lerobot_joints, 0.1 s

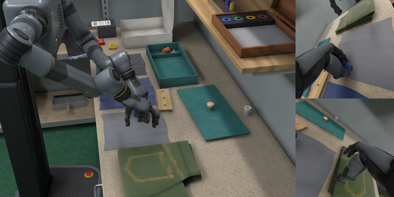R joints 40 106 -81 131 21 -30 84, 468 -348 925, 0 -1 -100, 100 1 0, 80, tips 17 -2 123, 28 95 125, 6 95 125, -13 40 67. L joints 21 13 -61 102 9 -66 27, 441 -119 835, 0 1 -100, -71 71 0, 25, tips 17 -24 124, 25 -65 125, 6 -66 125, -13 -40 66. Torso joints 707. Base. Camera 523 -1598 1805, -2 85 -53, 100 1 -3
{"right_j1.pos": 40.0, "right_j2.pos": 105.6, "right_j3.pos": -81.4, "right_j4.pos": 130.9, "right_j5.pos": 20.6, "right_j6.pos": -30.0, "right_j7.pos": 83.9, "right_grip.pos": 84, "right_thumb_x.pos": 16.6, "right_thumb_y.pos": -1.9, "right_thumb_z.pos": 123.4, "right_index_x.pos": 28.0, "right_index_y.pos": 94.7, "right_index_z.pos": 124.5, "right_middle_x.pos": 5.6, "right_middle_y.pos": 95.0, "right_middle_z.pos": 124.7, "right_ring_x.pos": -13.1, "right_ring_y.pos": 40.0, "right_ring_z.pos": 66.5, "left_j1.pos": 20.8, "left_j2.pos": 13.3, "left_j3.pos": -60.8, "left_j4.pos": 102.3, "left_j5.pos": 8.5, "left_j6.pos": -65.6, "left_j7.pos": 26.6, "left_grip.pos": 26, "left_thumb_x.pos": 17.0, "left_thumb_y.pos": -24.2, "left_thumb_z.pos": 123.9, "left_index_x.pos": 25.1, "left_index_y.pos": -65.0, "left_index_z.pos": 125.0, "left_middle_x.pos": 5.6, "left_middle_y.pos": -65.5, "left_middle_z.pos": 124.7, "left_ring_x.pos": -13.1, "left_ring_y.pos": -39.9, "left_ring_z.pos": 66.4, "t1.pos": 707.1, "forward.pos": 0.0, "left.pos": 0.0, "turn_left.pos": 0.0}

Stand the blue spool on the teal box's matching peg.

{"right_j1.pos": 39.9, "right_j2.pos": 105.6, "right_j3.pos": -81.4, "right_j4.pos": 130.9, "right_j5.pos": 20.6, "right_j6.pos": -30.0, "right_j7.pos": 84.0, "right_grip.pos": 83, "right_thumb_x.pos": 16.7, "right_thumb_y.pos": -1.8, "right_thumb_z.pos": 123.4, "right_index_x.pos": 27.7, "right_index_y.pos": 95.0, "right_index_z.pos": 124.5, "right_middle_x.pos": 5.6, "right_middle_y.pos": 95.2, "right_middle_z.pos": 124.7, "right_ring_x.pos": -13.1, "right_ring_y.pos": 40.0, "right_ring_z.pos": 66.6, "left_j1.pos": 20.9, "left_j2.pos": 13.4, "left_j3.pos": -60.5, "left_j4.pos": 103.5, "left_j5.pos": 8.8, "left_j6.pos": -66.8, "left_j7.pos": 26.5, "left_grip.pos": 9, "left_thumb_x.pos": 17.5, "left_thumb_y.pos": -36.5, "left_thumb_z.pos": 121.4, "left_index_x.pos": 25.2, "left_index_y.pos": -62.3, "left_index_z.pos": 123.5, "left_middle_x.pos": 5.6, "left_middle_y.pos": -63.8, "left_middle_z.pos": 123.2, "left_ring_x.pos": -13.1, "left_ring_y.pos": -39.9, "left_ring_z.pos": 64.4, "t1.pos": 707.1, "forward.pos": 0.0, "left.pos": 0.0, "turn_left.pos": 0.0}
